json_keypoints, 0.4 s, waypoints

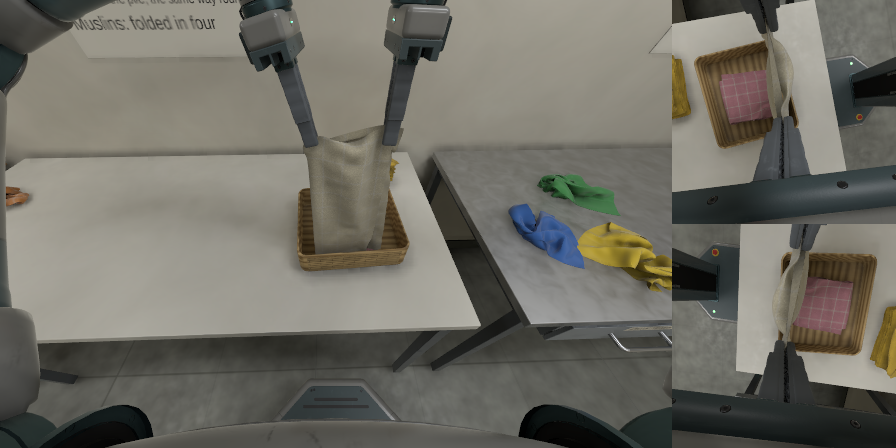R 511 -94 373, -9 4 -100, 100 -1 -9, 2. L 513 45 370, -9 -24 -97, -100 3 9, 2. Base. Head 0 49. Camera 133 0 575, 66 0 -75, 0 -100 0
{"right": {"points": [522.3, -98.2, 492.3, 500.2, -93.7, 373.9, 522.5, -93.9, 371.8]}, "left": {"points": [524.0, 73.2, 485.7, 501.9, 45.0, 370.6, 523.9, 44.4, 368.7]}, "base": [0.0, 0.0, 0.000], "head": [-0.001, 0.850]}

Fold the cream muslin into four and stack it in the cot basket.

{"right": {"points": [564.3, -97.9, 462.1, 539.2, -93.8, 344.2, 563.5, -93.9, 341.5]}, "left": {"points": [565.3, 73.0, 445.6, 543.0, 44.8, 330.7, 562.9, 44.6, 328.6]}, "base": [0.0, -0.4, 0.000], "head": [-0.001, 0.848]}
